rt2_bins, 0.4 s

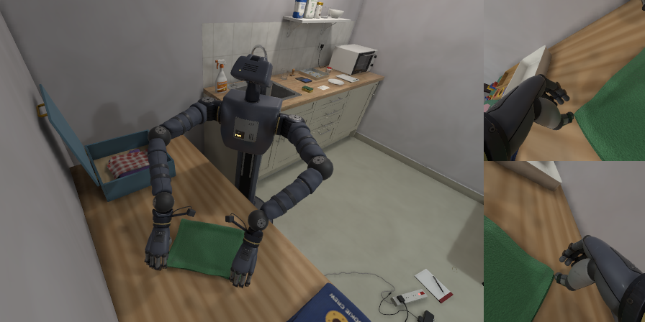R 752 -113 853, 9 1 -100, 95 30 9, 23, tips 15 28 125, 21 66 125, 4 66 125, -12 67 122, -28 68 109. L 719 158 853, 9 1 -100, -99 12 -9, 24, tips 15 -27 125, 21 -66 125, 4 -66 125, -13 -66 121, -27 -68 109. Base. Camera 1109 212 1690, -77 -17 -62, -28 96 9

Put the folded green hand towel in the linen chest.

0 113 130 139 128 132 150 117 128 116 128 128 140 128 128 139 128 128 139 128 129 138 128 122 128 138 129 131 108 118 128 139 128 128 116 128 128 117 128 128 116 128 129 119 128 128 128 128
